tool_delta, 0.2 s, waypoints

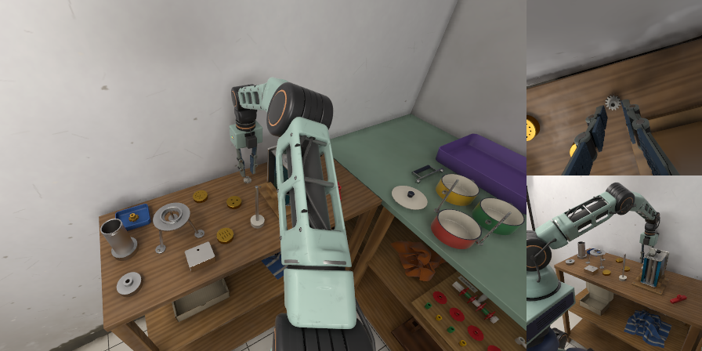R -57 610 720, -1 100 0, 89 1 45, 28. Base. Camera 668, 0 66 75, 100 0 0

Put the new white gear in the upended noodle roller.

R500498511499504512500
